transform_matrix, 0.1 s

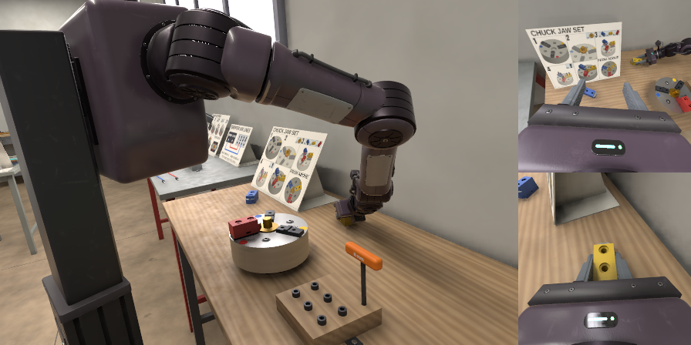R 632 -64 803, 47 68 -57, 82 -57 0, 36. L 446 367 1140, 67 -48 -57, -58 -81 0, 70. Base. Camera -198 -628 1232, 63 73 -26, 74 -67 -10
right matrix: 0.323 0.824 0.466 0.632 0.472 -0.567 0.675 -0.064 0.820 0.002 -0.572 0.803; gripper: 0.036
left matrix: 0.468 -0.580 0.667 0.446 -0.331 -0.815 -0.476 0.367 0.819 0.001 -0.573 1.140; gripper: 0.070
base: 0.000 0.000 0.000

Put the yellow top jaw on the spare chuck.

right matrix: 0.324 0.824 0.466 0.632 0.472 -0.567 0.675 -0.064 0.820 0.002 -0.573 0.813; gripper: 0.026
left matrix: 0.468 -0.580 0.667 0.447 -0.332 -0.815 -0.475 0.367 0.819 0.001 -0.574 1.140
